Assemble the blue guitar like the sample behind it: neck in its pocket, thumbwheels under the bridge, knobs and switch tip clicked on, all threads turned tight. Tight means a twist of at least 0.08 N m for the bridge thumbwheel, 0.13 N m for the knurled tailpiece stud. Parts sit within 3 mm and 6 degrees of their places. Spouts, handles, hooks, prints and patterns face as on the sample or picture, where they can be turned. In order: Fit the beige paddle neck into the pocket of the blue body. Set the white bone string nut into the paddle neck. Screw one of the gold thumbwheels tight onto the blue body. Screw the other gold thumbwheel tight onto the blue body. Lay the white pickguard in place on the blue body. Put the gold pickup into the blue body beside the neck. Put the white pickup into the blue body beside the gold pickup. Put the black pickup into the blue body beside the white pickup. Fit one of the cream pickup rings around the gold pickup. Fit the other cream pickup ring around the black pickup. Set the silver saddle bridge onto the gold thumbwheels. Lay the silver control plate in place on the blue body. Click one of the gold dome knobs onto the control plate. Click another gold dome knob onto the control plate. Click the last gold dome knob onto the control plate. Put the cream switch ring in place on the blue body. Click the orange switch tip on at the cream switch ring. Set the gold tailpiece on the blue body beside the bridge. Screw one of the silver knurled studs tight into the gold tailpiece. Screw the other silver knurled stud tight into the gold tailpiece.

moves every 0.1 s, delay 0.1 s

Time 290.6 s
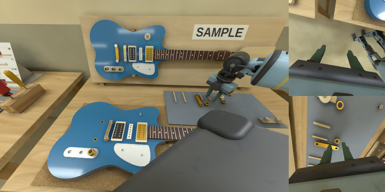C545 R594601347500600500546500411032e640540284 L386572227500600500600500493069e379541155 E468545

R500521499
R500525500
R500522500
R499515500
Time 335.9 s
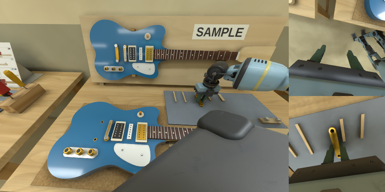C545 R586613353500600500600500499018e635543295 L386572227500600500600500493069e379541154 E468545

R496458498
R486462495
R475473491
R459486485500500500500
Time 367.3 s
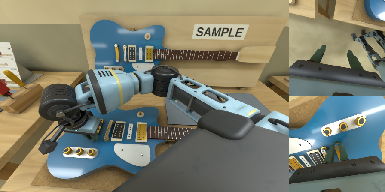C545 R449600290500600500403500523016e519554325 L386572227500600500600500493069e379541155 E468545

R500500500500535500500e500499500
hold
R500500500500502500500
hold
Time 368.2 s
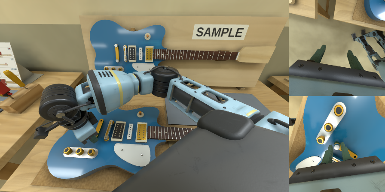C545 R449600290500600500428500569024e519555325 L386572227500600500600500493069e379541155 E468545

R500500500500496500500
R500500500500475500500
R500500500500453500500
R500500500500443500500
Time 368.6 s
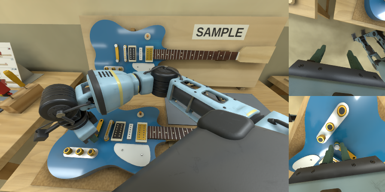C545 R449600290500600500412500548022e519554325 L386572227500600500600500493069e379541155 E468545

R500500500500441500500
R500499500500441500500
R500499500500441500500
R500499500500440500500
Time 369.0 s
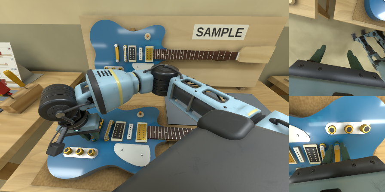C545 R449600290500600500403500474022e518553325 L386572227500600500600500493069e379541155 E468545

R500500500500441500500
R500500500500441500500
R500500500499441500500
R500500500499441500500
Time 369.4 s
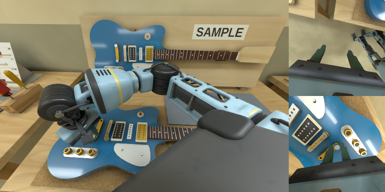C545 R449600290500600500460501408022e518552325 L386572227500600500600500493069e379541155 E468545

R500500500500441501500
R500500500500441501500
R500500500500440500500
R500500500500440500500
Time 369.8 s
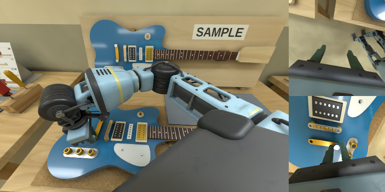C545 R449600290500600500546500411022e519551325 L386572227500600500600500493069e379541155 E468545

R500500500499441500500
R500500500499441500500
R500500500500441500500
R500500500500441500500
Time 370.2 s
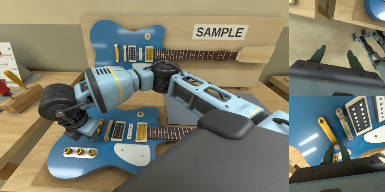C545 R449600290500600500598500480022e519550325 L386572227500600500600500493069e379541155 E468545

R500500500500441500500
R500500500500441500500
R500500500500441500500
R500500500500441500500
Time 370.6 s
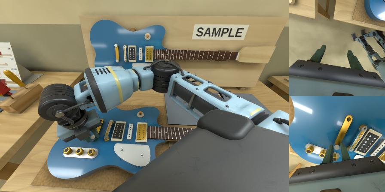C545 R449600290500600500577500563022e518549325 L386572227500600500600500493069e379541155 E468545

R500500500500440500500
R500500500500440500500
R500500500499445500478
R500500500499466500500
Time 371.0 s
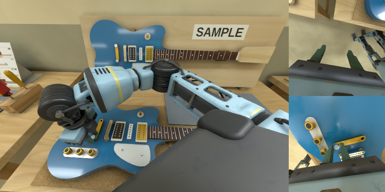C545 R449600290500600500499500600022e518549325 L386572227500600500600500493069e379541155 E468545

R500500500500488500500
hold
R500500500500504500500
R500500500500525500500
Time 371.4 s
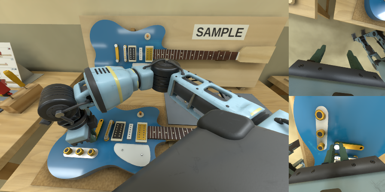C545 R449600290500600500469500595016e518549325 L386572227500600500600500493069e379541155 E468545

R500500500500547500500
R500500500500557500500
R500500500500559500500
R500500501500559500500e501498501
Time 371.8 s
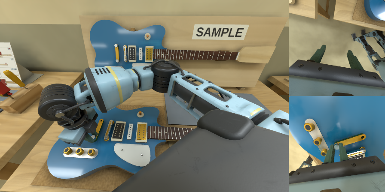C545 R449600290500600500526500596016e519549325 L386572227500600500600500493069e379541155 E468545

R500500501501559500500
R500500501501560500500
R500500501500560500500
R500500501500560500500
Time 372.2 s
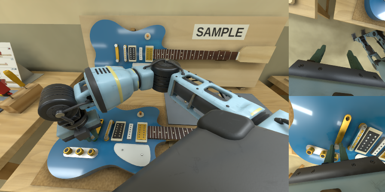C545 R449600290500600500591500541016e519549325 L386572227500600500600500493069e379541155 E468545

R500500501500559500500
R500500501500559499500
R500500501500559499500
R500500501500560499500
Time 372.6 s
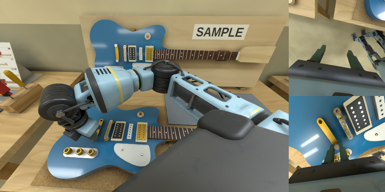C545 R449600290500600500589500454016e519550325 L386572227500600500600500493069e379541155 E468545

R500500501500560499500
R501500501500559499500
R501500501500559499500
R501500500500559499500
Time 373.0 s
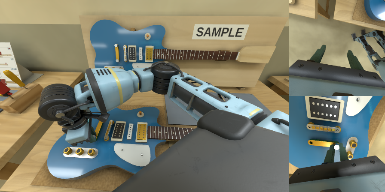C545 R449600290500600500520500402016e519551325 L386572227500600500600500493069e379541155 E468545

R501500500500559500500
R501500500500560500500
R501500500500560499500e500500500
R501500500500559499500
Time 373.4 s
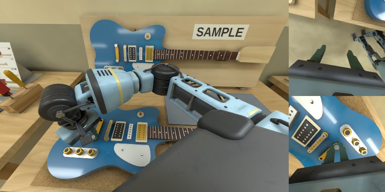C545 R449600290499600500437500423016e519553325 L386572227500600500600500493069e379541155 E468545

R501500500500559499500
R501500500500560500500
R500500500500559500500
R500500500500559500500
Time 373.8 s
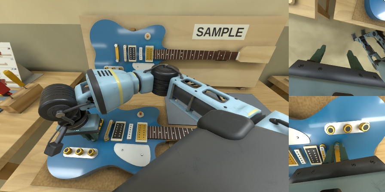C545 R449600290500600500400500501016e519553325 L386572227500600500600500493069e379541155 E468545

R500500500500555500500
R500500500500534500500
R500500500500513500500
hold
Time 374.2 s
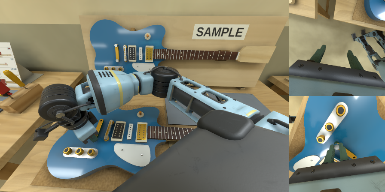C545 R449600290500600500426500568016e519555324 L386572227500600500600500493069e379541155 E468545

hold
R500500500500499500510
R500500500500499500506
hold
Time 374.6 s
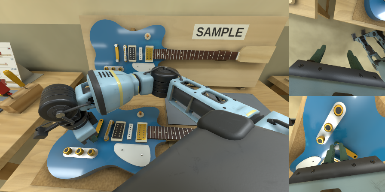C545 R449600290500600500428500569019e519555324 L386572227500600500600500493069e379541155 E468545

hold
R500500500500496500500
R500500500500476500500
R500500500500454500500
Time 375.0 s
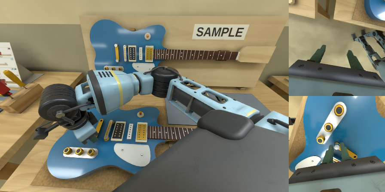C545 R449600290500600500426500567022e519555324 L386572227500600500600500493069e379541155 E468545

R500499500500444500500
R500499500500442500500
R500500500500441500500
R500500500500441500500
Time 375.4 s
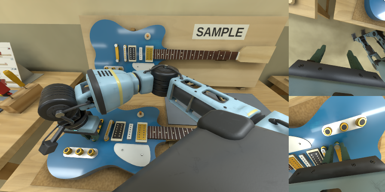C545 R449600290500600500401500486022e518553325 L386572227500600500600500493069e379541155 E468545

R500499500500442500500
R500499500500442500500
R500500500500441500500
R500500500499441500500
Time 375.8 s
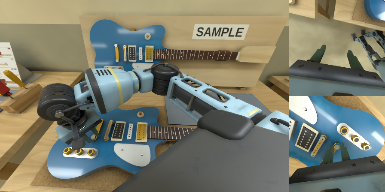C545 R449600290500600500438500421022e518552325 L386572227500600500600500493069e379541155 E468545

R500500500499441500500
R500500500500441500500
R500500500500442501500
R500500500500442501500
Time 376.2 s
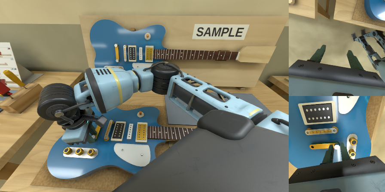C545 R449600290500600500523500403022e518551325 L386572227500600500600500493069e379541154 E468545

R500500500500441500500
R500500500500445500478
R500500500499466500500
R500500500500488500500
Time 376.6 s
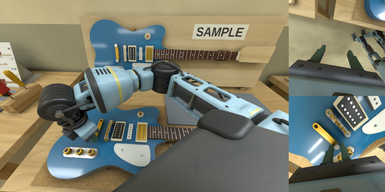C545 R449600290500600500588500453021e519550325 L386572227500600500600500493069e379541155 E468545

hold
R500500500500504500500
R500500500500522500500
R500500500500541500500
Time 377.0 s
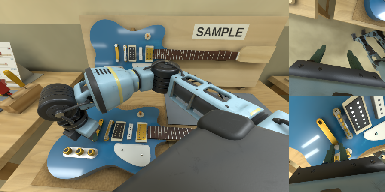C545 R449600290500600500592500461016e519550325 L386572227500600500600500493069e379541155 E468545

R500500500500550500500e500499500
R500500500500552500500
R500500500500552500500
R500500500500552500500
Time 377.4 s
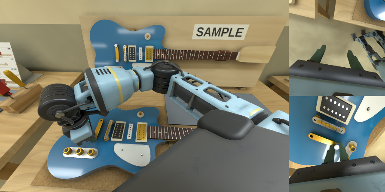C545 R449600290500600500546500411016e519550325 L386572227500600500600500493069e379541155 E468545

R500500500500552500500
R500500500500552500500
R500500500500552500500
R500500500500552500500
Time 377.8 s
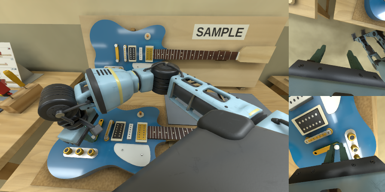C545 R449600290500600500471500404016e519552325 L386572227500600500600500493069e379541155 E468545

R500500500500552500500
R500500500500552500500
R500500500500551500500e500500500
R500500500500552500500
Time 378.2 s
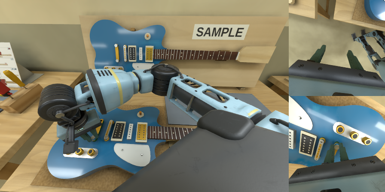C545 R449600290500600500412500453016e518553325 L386572227500600500600500493069e379541155 E468545

R500501500500552500500
R500501500500549500500
R500501500500531500500
R500501500500512500500
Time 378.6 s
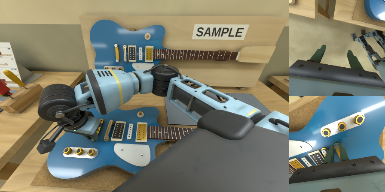C545 R449600290500600500403500526017e518554324 L386572227500600500600500493069e379541155 E468545

hold
hold
R500500501500522500500
R500500501500540500500
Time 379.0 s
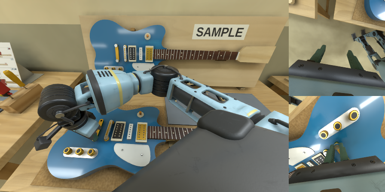C545 R449600290500600500407500536016e518554324 L386572227500600500600500493069e379541155 E468545

R500500500500530500500
R500500500500512500500
hold
hold
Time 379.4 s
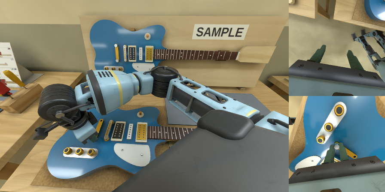C545 R449600290500600500427500569016e518555324 L386572227500600500600500493069e379541155 E468545

R500500500500500500510
R500500500500500500506
hold
hold
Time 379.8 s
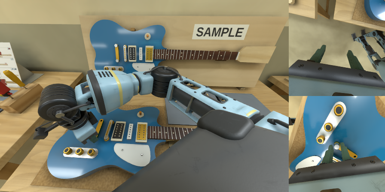C545 R449600290500600500428500569022e518555324 L386572227500600500600500493069e379541155 E468545

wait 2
R500492500
R500483500
R503473502500498500500
R510469504500496500505e507476506
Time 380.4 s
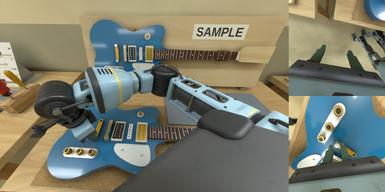C545 R449596290500600500428500569022e518553324 L386572227500600500600500493069e379541154 E468545

R523478509500491500500e521477513
R536490515500486500500e536481518
R547498519499482500500e547490520
R553501521499480499500e553498519
